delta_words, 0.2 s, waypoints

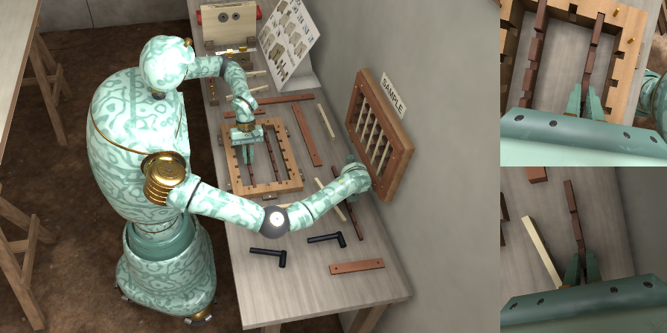R 329 1176 868, 6 92 39, 97 -13 18, 11. L 1 1169 1018, 6 92 -38, -98 -1 -18, 11. Base. Camera 1196, 1 76 64, 100 -1 0

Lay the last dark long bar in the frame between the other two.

R down 1 tipaway 0 close 11 L down 1 tipaway 0 open 16 B500500500
